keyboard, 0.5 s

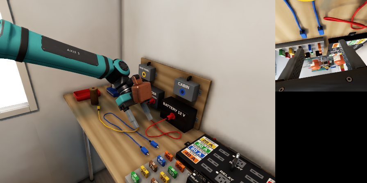R 33 355 486, 49 70 -52, 72 0 69, 66. Camera 436, 1 43 90, 100 -3 0

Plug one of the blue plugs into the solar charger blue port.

> d34 f47 s32 e1 x41
